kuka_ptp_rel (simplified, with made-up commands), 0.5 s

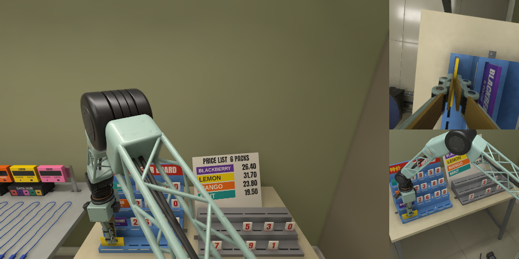R joints -42 55 85 0 40 -48, 692 606 79, 0 0 -100, 100 0 0, 4. Torso joints 167. Base. Camera 73 210 858, 94 0 -34, 0 -100 0

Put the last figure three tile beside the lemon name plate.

PTP_REL {A1 0.01, A2 -0.19, A3 0.03, A4 0.05, A5 0.13, A6 -0.03}
GRIP(19.0)
